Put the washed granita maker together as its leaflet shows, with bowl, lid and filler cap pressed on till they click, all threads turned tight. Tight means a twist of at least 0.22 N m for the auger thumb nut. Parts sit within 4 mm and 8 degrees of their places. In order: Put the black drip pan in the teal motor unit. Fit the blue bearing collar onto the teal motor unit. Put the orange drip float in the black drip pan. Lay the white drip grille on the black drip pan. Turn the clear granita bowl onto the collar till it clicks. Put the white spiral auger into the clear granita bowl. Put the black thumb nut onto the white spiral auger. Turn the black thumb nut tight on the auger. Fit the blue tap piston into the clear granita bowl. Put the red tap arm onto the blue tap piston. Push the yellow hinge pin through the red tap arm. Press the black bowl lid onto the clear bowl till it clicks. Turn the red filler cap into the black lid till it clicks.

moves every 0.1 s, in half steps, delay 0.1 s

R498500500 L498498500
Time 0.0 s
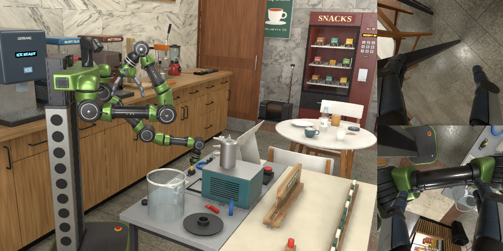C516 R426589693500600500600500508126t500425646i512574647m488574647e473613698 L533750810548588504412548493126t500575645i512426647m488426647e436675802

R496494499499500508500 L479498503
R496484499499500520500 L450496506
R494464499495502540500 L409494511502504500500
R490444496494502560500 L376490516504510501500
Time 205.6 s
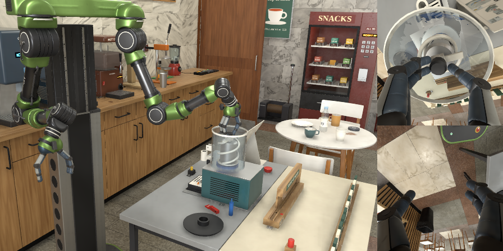C516 R375643570512598488573499568100t500441645i512558647m488558646e318604646 L553629669497600497584504554032t500524644i512475647m488475646e466609682

L496498501502430500500t500498501i500504500m500503501
L498496502500458500500t500494501i500511500m500509501
Lt500499500i500502499m500500501
L498498502t500495498i500504498m500504498
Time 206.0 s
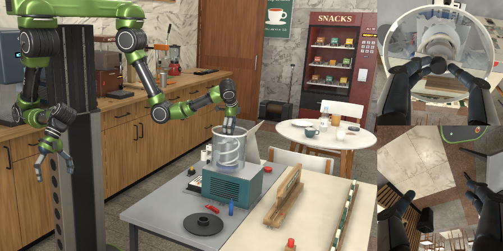C516 R375644570512598488573499568100t500441645i512558647m488558646e318604646 L553629669499600497543504590029t500522645i512477647m488476647e471607679

Lt500489495i500508496m500508496
Lt500485494i500512496m500512495
L500498502500502500500t500487495
L498496502500510500500t500486495i500513496m500514496
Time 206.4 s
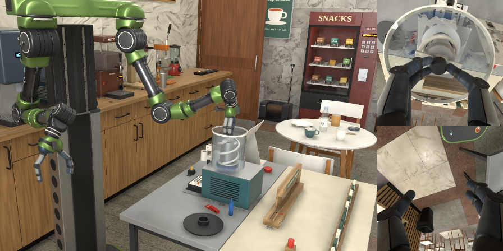C516 R375644570512598488573499568100t500441645i512558647m488558646e318604646 L553629669499600497540504591024t500519644i512478646m488477646e471607679

L500496502500518500500
L500496502500524500500
L500496502500526500500
L500496502500528498500
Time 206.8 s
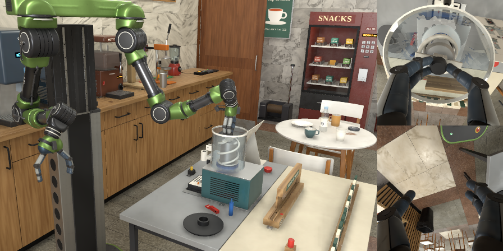C516 R375644570512598488573499568100t500441645i512558647m488558646e318604646 L553629669498600497547504588024t500519644i512479646m488477646e471607679

L500496502500528498500
L500496500500528500500
L500496500500528500500
L500496502500528500500
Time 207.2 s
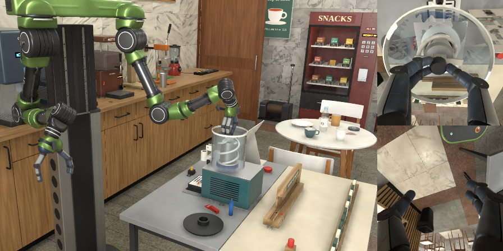C516 R375644570512598488573499568100t500441645i512558647m488558646e318604646 L553629669498600497561504580024t500519644i512478646m488477646e469608680

L500496502500528498500
L500496502500528498500
L498496500500528500500
L500496502500528500500
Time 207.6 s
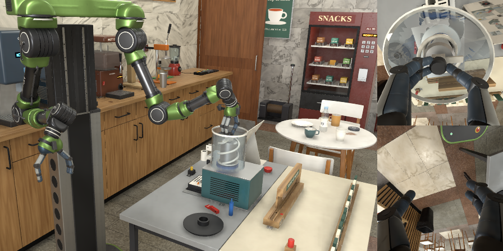C516 R375644570512598488573499568100t500441645i512558647m488558646e318604646 L553629668498600498572503569024t500519644i512478646m488477646e467609681

L500496502500528500500
L500496502500526498500
L500496500500526498500
L500496500500528500500
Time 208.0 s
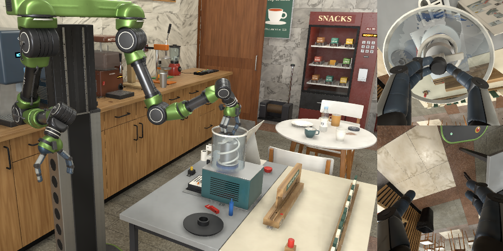C516 R375644570512598488573499568100t500441645i512558647m488558646e318604646 L553629668497600498582504557024t500519644i512478646m488477646e466610682

L500496500500528500500
L500496500498528500500
L500496502498528498500
L500496502498528498500
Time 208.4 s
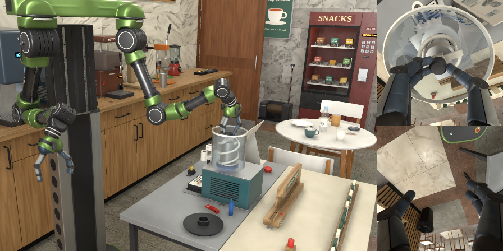C516 R375644570512598488573499568100t500441645i512558647m488558646e318604646 L554629668497600499590504543024t500519644i512478646m488477646e465610683

L500496500500528498500
L500496500500526500500
L500496500500526500500
L500496500500528500500
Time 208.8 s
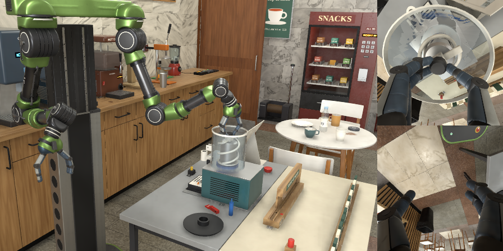C516 R375644570512598488573499568100t500441645i512558647m488558646e318604646 L554629668497600499596503528024t500519644i512478646m488477646e464611684

L500496500500528500500
L498496500500528500500
L498496500500526498500
L500496502498518498500
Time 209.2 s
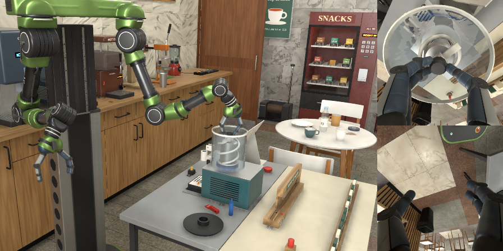C516 R375644570513598488573499568100t500441645i512558647m488558646e318604646 L554629668496600500599504513024t500519644i512478646m488477646e463611684

hold
L500496502500504500500
hold
hold
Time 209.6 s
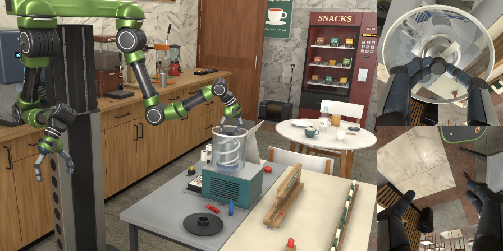C516 R375644570513598488573499568100t500441645i512558647m488558646e318604646 L554629668497600500600503505024t500519644i512478646m488477646e463611685

hold
L498496502t500494498i500507498m500508498
L498496502498496498500t500501500i500501500m500501500
L497496504498472498500t500501500i500498500m500499500
L497496504500442498500t500502500i500497500m500497500
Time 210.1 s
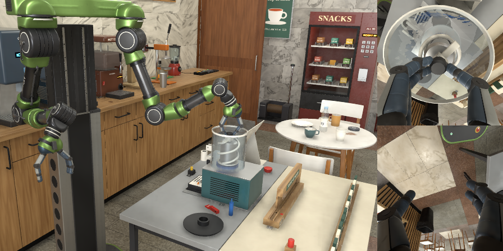C516 R375644570512598488573499568100t500441645i512558647m488558646e318604646 L554629668497600500600503506026t500520644i512478646m488476647e463611685

L497498504500410500500t500502500i500497500
L495498503500388500500t500502500
L495498503500380500500
L495498503500384500500i500500499
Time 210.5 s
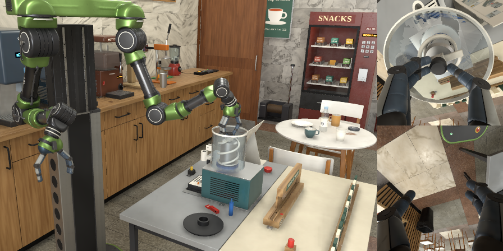C516 R375644570512598488573499568100t500441645i512558647m488558646e318604646 L553629669497600497584504554031t500522644i512475646m488474646e465610683

L496498501502404500500t500502500i500500499
L498498502502430500500t500499501i500503500m500504500
L498498502502458500500t500498501i500510501m500511500
Li500503501
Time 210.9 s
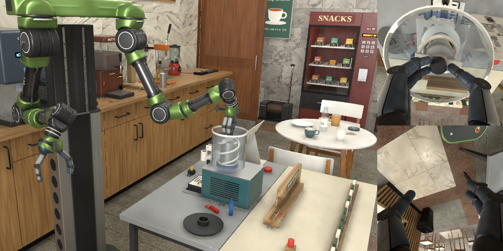C516 R375644570512598488573499568100t500441645i512558647m488558646e318604646 L553629669499600497546503589031t500523645i512475646m488475646e470607680

L498498502t500496501i500497501m500499500
Lt500500501i500502499m500502499
Lt500493498i500508498m500507498
Lt500489495i500513497m500513496
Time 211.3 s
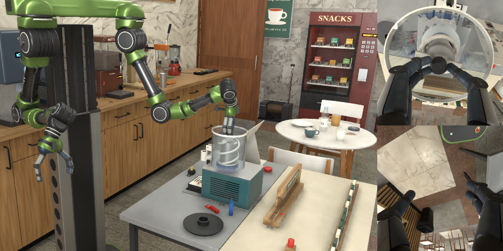C516 R374644570513598488573499568100t500441645i512558647m488558646e318604646 L553628669499600497541503591028t500521646i512476647m488477647e471607679

Lt500487495i500513497m500514496
L498498502500502500500t500487494i500514496m500515495
L500498502500510500500t500485494i500515495m500515495
L500498502500518500500t500484493m500516494
L500498502500524500500
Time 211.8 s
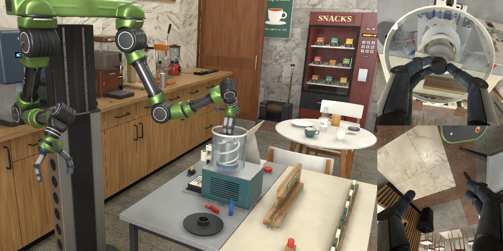C516 R375644570512598488573499568100t500441645i512558647m488558646e318604646 L553629668499600497542503591024t500519645i512478647m488480647e471607679

L500498502500526498500m500515495
L500498502500528498500
L500496502500528498500
L500496502500528500500
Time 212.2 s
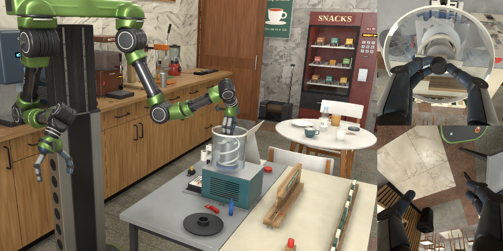C516 R375644570512598488573499568100t500441645i512558647m488558646e318604646 L553629668498600497554503584023t500519644i512478647m488480647e470608680

L500496502500528500500
L500498502500528500500
L500496502500528498500
L500496502500528498500
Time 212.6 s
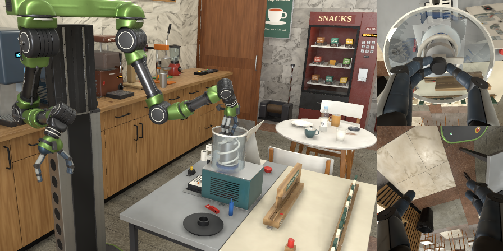C516 R375644570512598488573499568100t500441645i512558647m488558646e318604646 L553629668498600497567504575023t500519644i512478647m488480647e468609681

L500496502500528498500
L500498502500528498500
L500496502500528500500
L500496502500528500500
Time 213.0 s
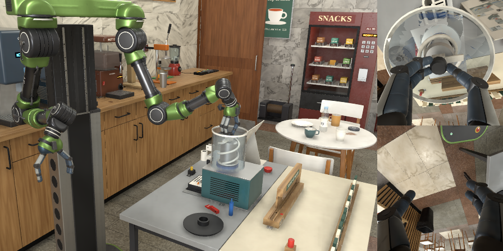C516 R375644570512598488573499568100t500441645i512558647m488558646e318604646 L553629668498600498577503563023t500519644i512478647m488480647e466609681

L500496502500528500500
L500496502500528498500
L500496502500528498500
L500496500500528498500
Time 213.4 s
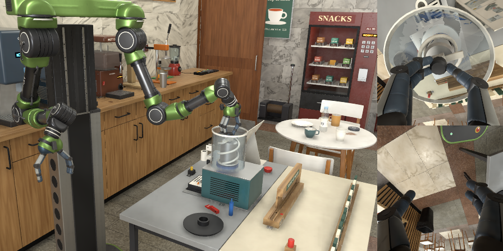C516 R375644570512598488573499568100t500441645i512558647m488558646e318604646 L553629668497600498586504550023t500519644i512478647m488480647e465610682

L500496500500528498500
L500496500500528498500
L500496500500528498500
L500496500500528500500
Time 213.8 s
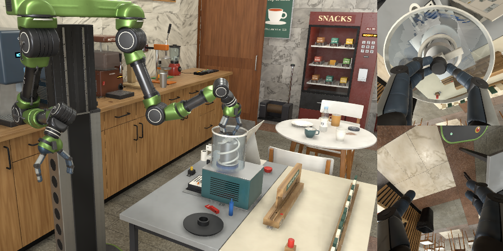C516 R375644570513598488573499568100t500441645i512558647m488558646e318604646 L553629668497600499592503538023t500519644i512478647m488480647e464610683

L500496502500528500500
L500496502498528500500
L500496500498528498500
L500496500498528498500
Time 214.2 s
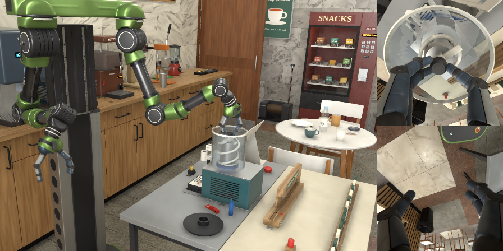C516 R375644570512598488573499568100t500441645i512558647m488558646e318604646 L553629668496600499598504521023t500519644i512478647m488480647e463611684

L500496500500526498500
L500496500500520498500
hold
hold
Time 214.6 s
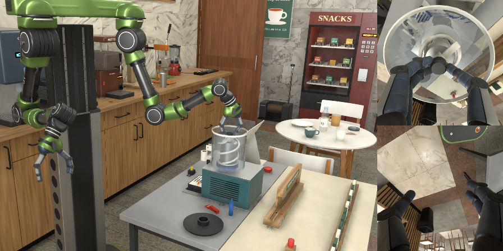C516 R375643570513598488573499568100t500441645i512558647m488558646e318604646 L553629668497600500600503507023t500519644i512478647m488480647e463611685

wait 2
L500498502t500492498i500508498m500508498
L500498502500496500500t500501500i500501500m500501500
L499498504500472500500t500502500i500499500m500499500
L499498504500442500500t500503500i500497500m500497500
